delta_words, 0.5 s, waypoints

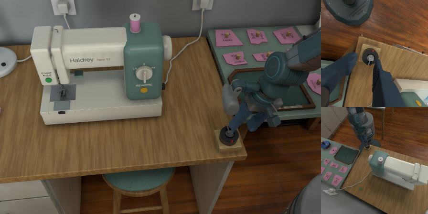R 252 727 544, -25 97 5, -96 -24 -15, 45. Camera 833, 3 77 64, 100 -4 0

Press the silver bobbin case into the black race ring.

R right 11 up 48 near 10 tipaway 8 cw 1 tipright 3 open 6
